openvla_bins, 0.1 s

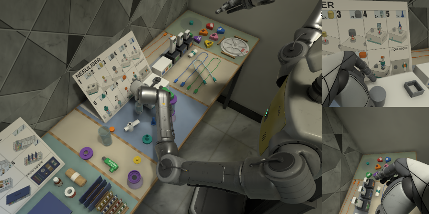R 269 -435 1081, -76 18 63, 51 -44 74, 104, tips 9 -10 133, 25 112 135, 7 113 135, -11 113 131. L -79 -97 1285, 31 9 95, 82 48 -32, 39, tips 12 -13 134, 17 -88 135, 6 -47 78, -11 -43 69. Base. Camera 1915, 2 -59 -81

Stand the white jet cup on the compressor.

128 128 128 128 128 128 255 128 128 128 128 128 128 128 128 128 128 128 128 124 133 121 130 125 124 104 128 128 128 128 128 128 128 128 128 128 128 128 128 128 128
